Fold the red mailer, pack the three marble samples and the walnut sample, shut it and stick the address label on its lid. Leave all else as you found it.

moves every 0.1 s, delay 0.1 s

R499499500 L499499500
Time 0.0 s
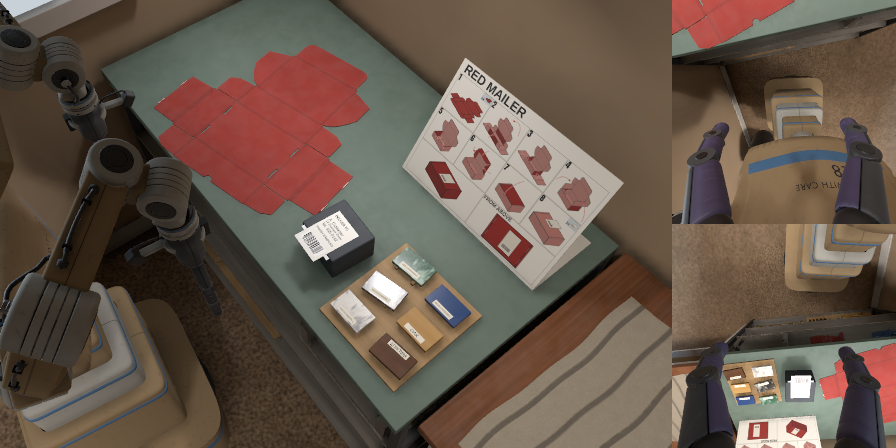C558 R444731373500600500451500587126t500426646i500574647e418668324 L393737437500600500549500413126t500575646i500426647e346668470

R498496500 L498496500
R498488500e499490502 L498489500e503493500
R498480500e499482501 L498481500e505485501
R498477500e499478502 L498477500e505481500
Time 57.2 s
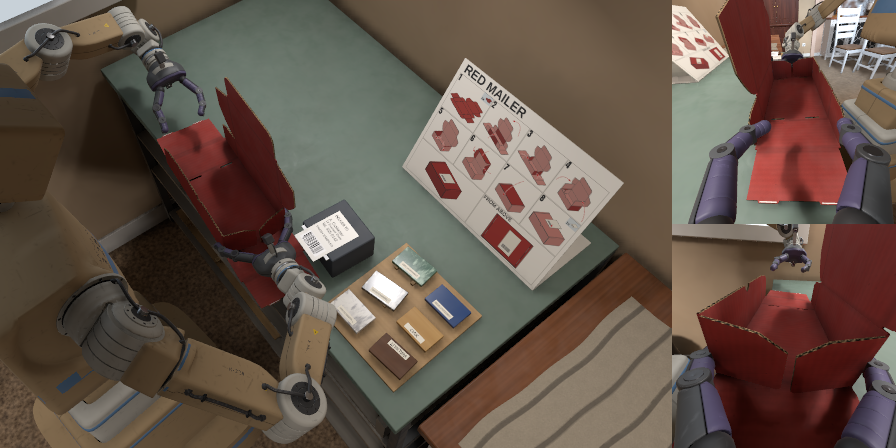C558 R454797435446524580583499556126t500421642i500588636e482760325 L415782506555531422418501443077t500571646i500477648e349734504

R502500498t500532508i500453513 L504499499 B498499506
R501500499500501501500
hold
R499499500
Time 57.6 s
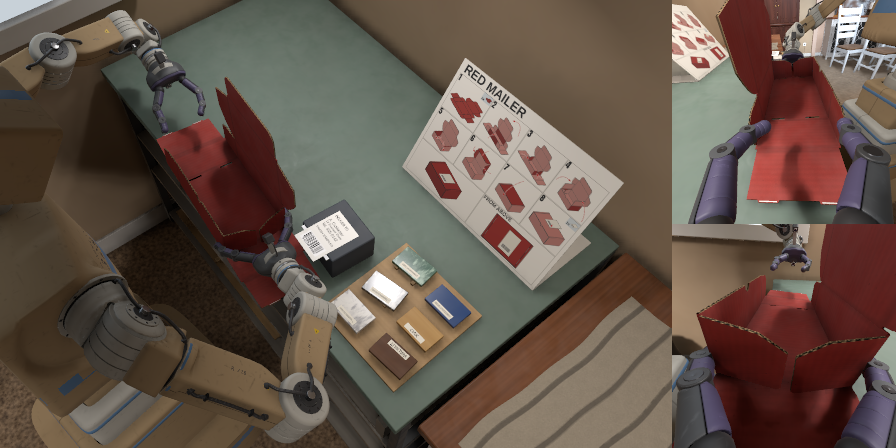C558 R454798435446524580583500556126t500421642i500587636e483760325 L415783506555531423419501442077t500571646i500477648e350736500

hold
hold
R498499498500499500500 L492510490
R497499497500497500500 L485522482
R496499497500496500500 L482526480
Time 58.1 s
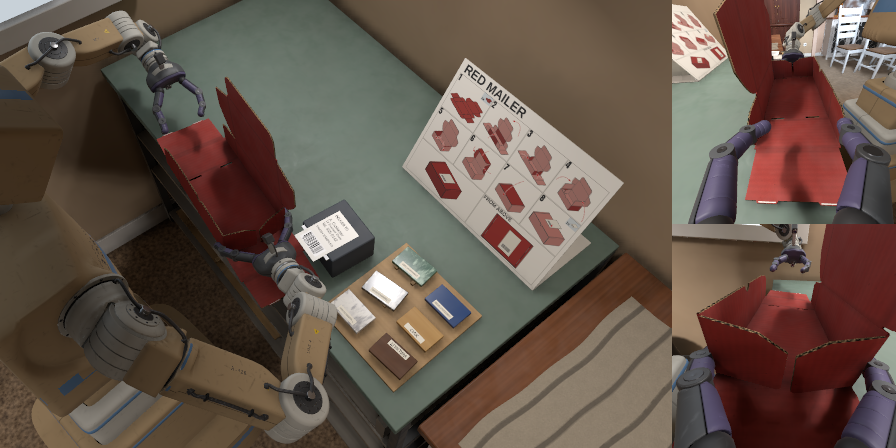C558 R454798435445524580583499556126t500421642i500588636e483760325 L414784504556531423419501442077t500571646i500477648e348736501

R495498498500496501500 L484524482
L490515487500501501500
R498499499i500452513
hold
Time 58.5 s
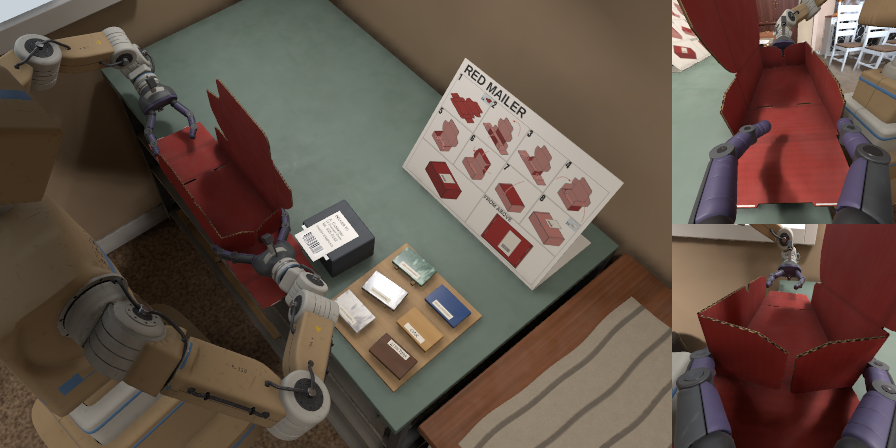C558 R452797434442524578580499560126t500421642i500588636e483760326 L408795498555531423419500442077t500571646i500477648e341739503

L499498499500500500500
hold
Lt500506498i500488502
Lt500516493i500461500
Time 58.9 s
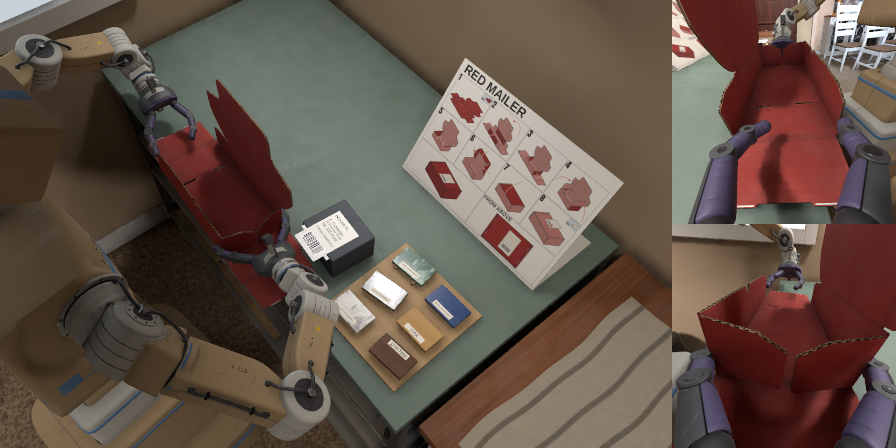C558 R452797434442524578580499560126t500421642i500587636e483760326 L408795498555531422418500442077t500571646i500477648e341739503

L499498498t500524486i500436490
Lt500524484i500434479
Lt500516487i500454479
hold
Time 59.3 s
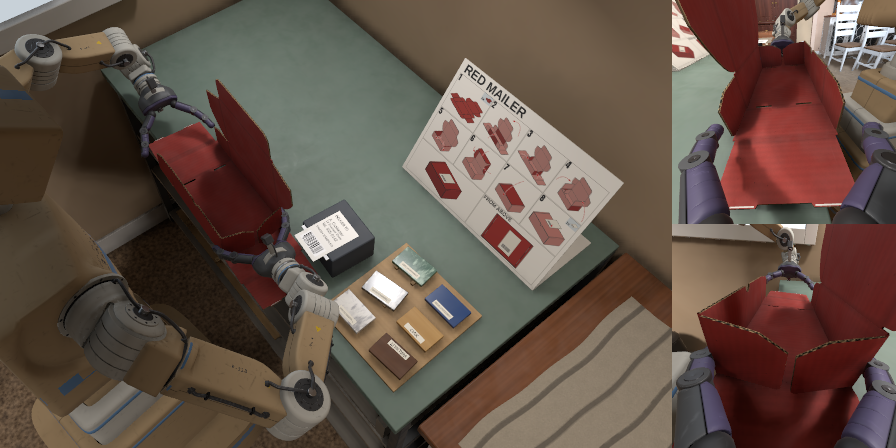C558 R452797434442524578580499560126t500421642i500587636e483760326 L408795497555531422418500442126t500594633i500412639e341739503

hold
Rt500531508i500451513
hold
L500499497t500501499
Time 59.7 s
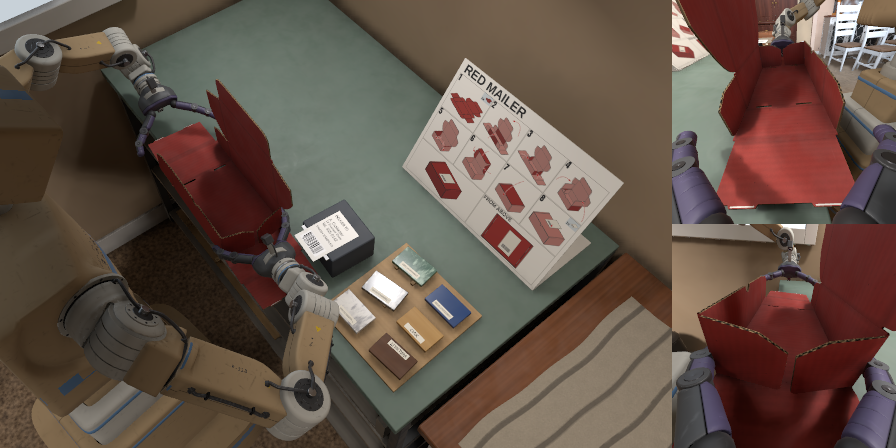C558 R452797434442524578580499560126t500421642i500587636e483760326 L408795498555531422418500442126t500601627i500398629e341739503

L506501490497500497500
L512503481494500496500
L515502477496500497500
L515499477
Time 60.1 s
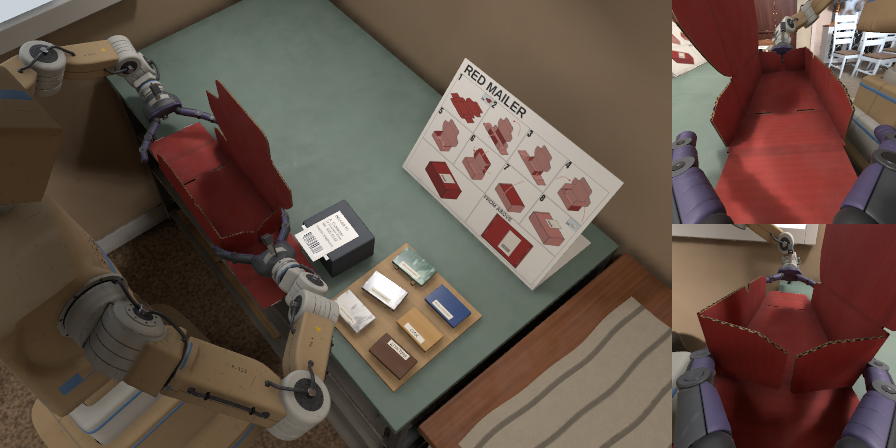C558 R452797434442524578580499560126t500421642i500587636e483760326 L413796491556525421418500442126t500601626i500398629e342743501

L508498486
hold
hold
hold
hold
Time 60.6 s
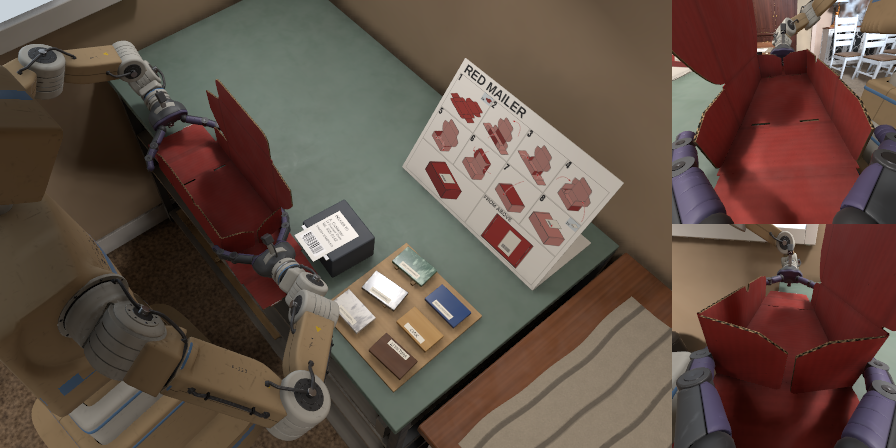C558 R452797434442524578580499560126t500421642i500587636e483760326 L415796488556524421418500442126t500601626i500398629e342744501

Ri500450513
hold
L498498499
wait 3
Lt500492509i500511509
Lt500480516i500523516
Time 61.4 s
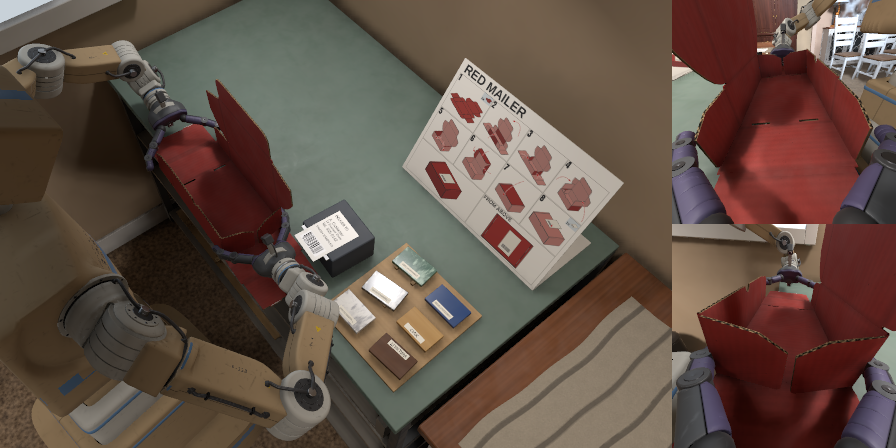C558 R452797434442524578580499560126t500421642i500587636e483760326 L415796488556524421418500442126t500601626i500398629e342744501

Lt500479515i500530516
Lt500481511i500499499
Lt500482509i500499500
L499499498t500485507i500507503
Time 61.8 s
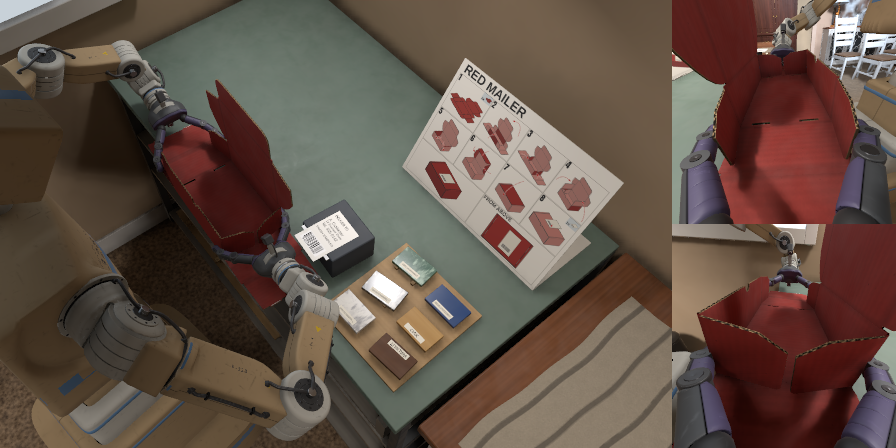C558 R452797434442524578580499560126t500421642i500587636e483760326 L415796488556524421418500442126t500581642i500420643e342744501

Li500524508
Rt500530508i500449513 Li500533510
Li500539507
Li500543503
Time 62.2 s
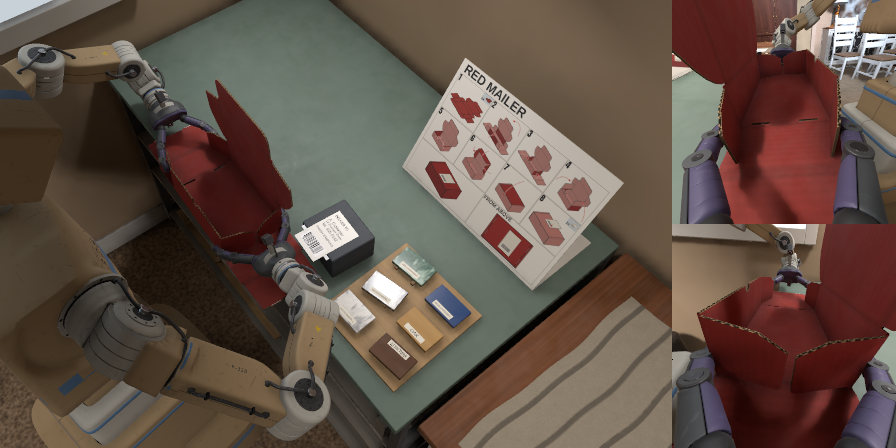C558 R452797434442524578580499560126t500421642i500587636e483760326 L415796488556524421418500442121t500569648i500431647e342744501

Li500539499
Lt500497501i500522497
Lt500495501i501509498
hold
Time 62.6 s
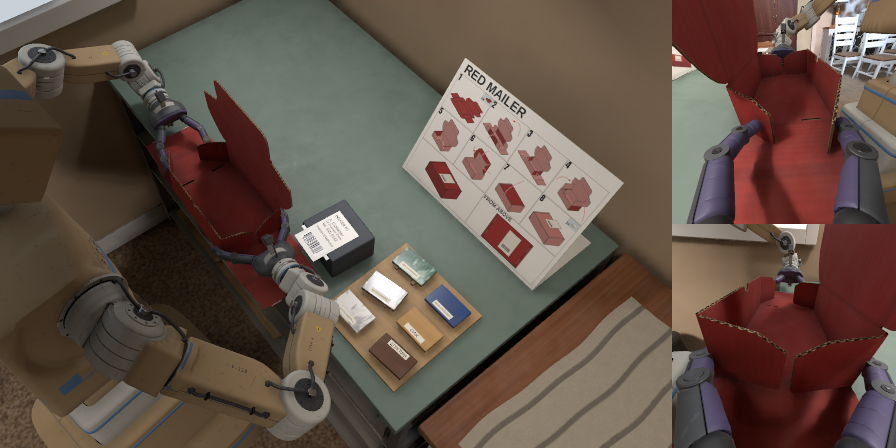C558 R452797434441524577580499561126t500420642i500587637e483759326 L415796488556525421418500442085t500568649i500466650e342744501

hold
Lt500499499
Lt500495499
Lt500498497
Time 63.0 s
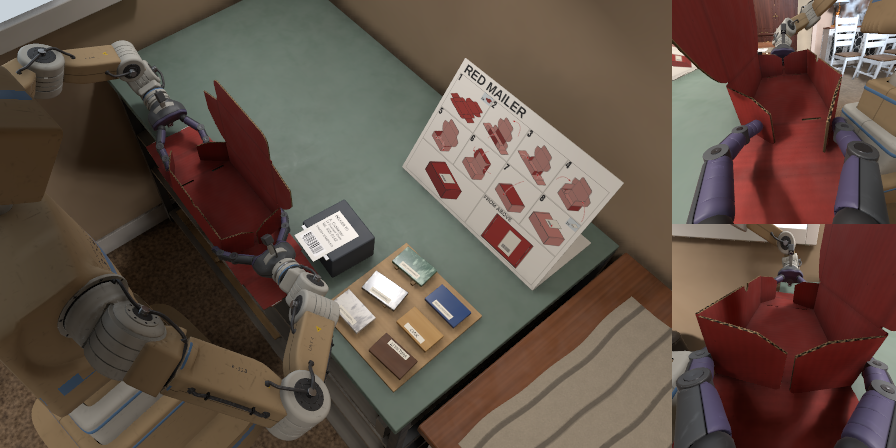C558 R452797434441524577579499561126t500420642i500587637e483759326 L415796488556524421419500442083t500566648i500467649e342744501

Lt500498497
Lt500494498
Lt500486499
Lt500477501
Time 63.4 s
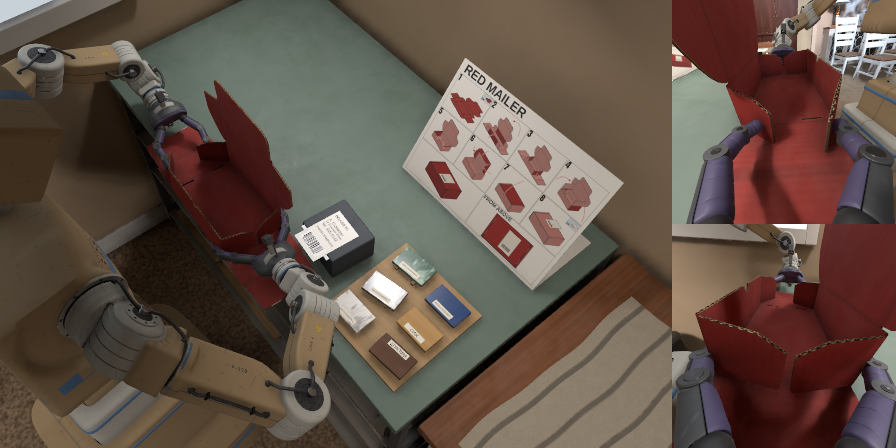C558 R452797434441524577579499561126t500420642i500587637e483759326 L415796488556524421419500442081t500564645i500467649e341744501

Lt500469500
hold
hold
hold
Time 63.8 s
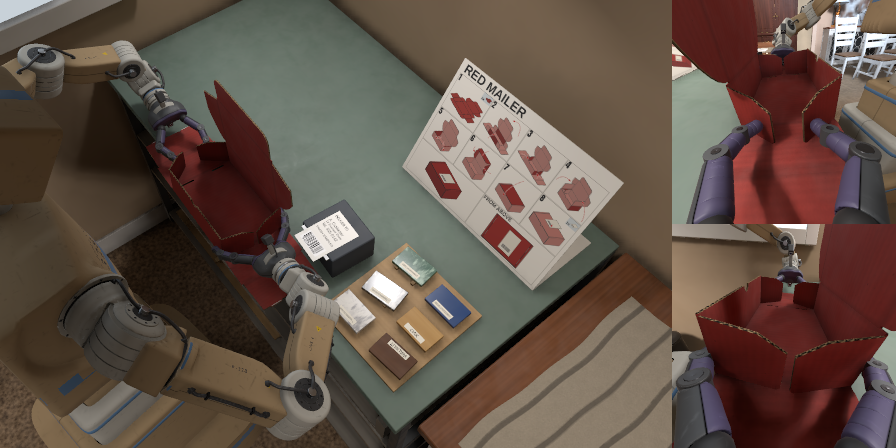C558 R452797434441524577579499561126t500420642i500587637e483759326 L415796488556524421419500442052t500535646i500467649e341744501

hold
hold
L503499488t500511501i500503500
L507499478499499500500t500504501i500501500
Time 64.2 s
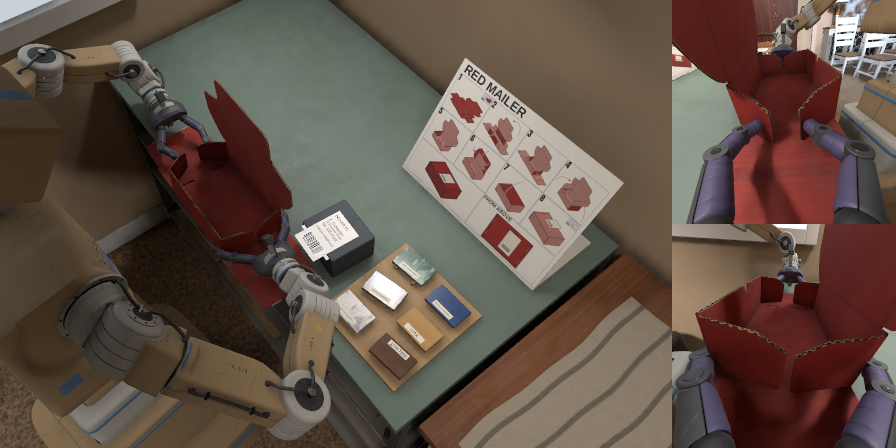C558 R452797434441524577579499561126t500420642i500587637e483759326 L415796488556525421419500442047t500531645i500467649e342744501

L510498476t500501500i500498500
L512498477t500498499i500495500
L514498476t500501499i500493500
L514498475t500517500i500480499
